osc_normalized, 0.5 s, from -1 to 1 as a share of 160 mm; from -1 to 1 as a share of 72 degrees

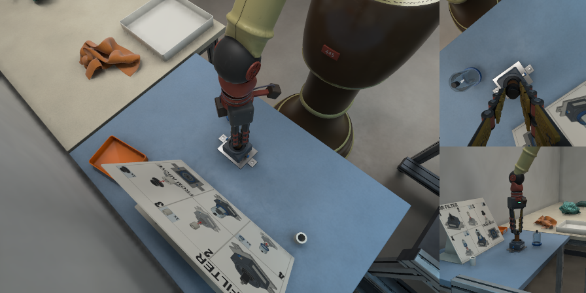R 621 -1 113, 0 0 -100, 51 86 0, 30. Base. Camera 847 224 717, -25 -35 -90, -72 69 -6

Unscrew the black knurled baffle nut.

[-0.004, -0.002, -0.002, -0.003, 0.002, -0.824, 0.55, 0.000, 0.000, 0.000]
